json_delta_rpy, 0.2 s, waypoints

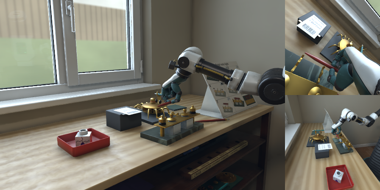R 598 -425 102, -6 3 -100, 89 -45 -7, 0, tips 18 35 106, 19 56 108, 6 45 65, -10 41 58, -22 41 52. Base. Camera 383 517 317, 34 -92 -18, -94 -34 -2

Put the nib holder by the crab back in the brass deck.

{"arm": {"position": {"x": 14.7, "y": 38.7, "z": -10.0}, "rotation": {"roll": 0.5, "pitch": 0.6, "yaw": 3.5}, "grip": 0.01, "thumb": {"thumb_x": 0.6, "thumb_y": 3.6, "thumb_z": -1.4}, "index": {"index_x": 0.6, "index_y": -3.7, "index_z": -2.1}, "middle": {"middle_x": 0.0, "middle_y": 0.0, "middle_z": -0.1}, "ring": {"ring_x": -0.2, "ring_y": 0.2, "ring_z": -0.1}, "little": {"little_x": 0.3, "little_y": 0.0, "little_z": -0.2}}, "base": {"forward": -0.1, "left": 0.0, "turn_left": 0.0}}
